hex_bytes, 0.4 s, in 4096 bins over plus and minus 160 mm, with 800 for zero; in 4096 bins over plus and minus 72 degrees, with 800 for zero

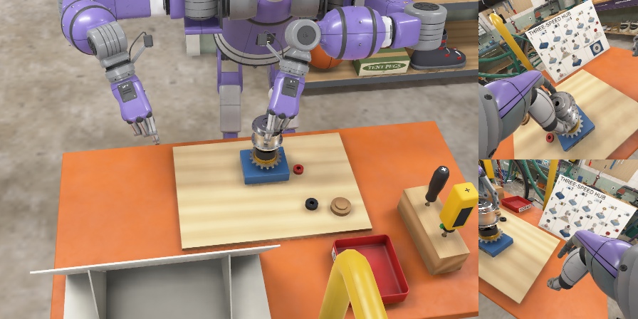R -173 962 937, 25 97 7, 27 0 -96, 34, tips 15 13 125, 15 81 126, 6 44 74, -10 40 66. L 89 956 943, -23 97 1, 7 1 100, 43, tips 15 -6 124, 15 -85 125, 6 -44 63, -10 -42 56. Camera 1119, 2 75 66, 100 -2 0

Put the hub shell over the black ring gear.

8007FF800800800800A4A8008008008008008008008008008008008007E780686E800800800B51800800800800800800800800800800800800
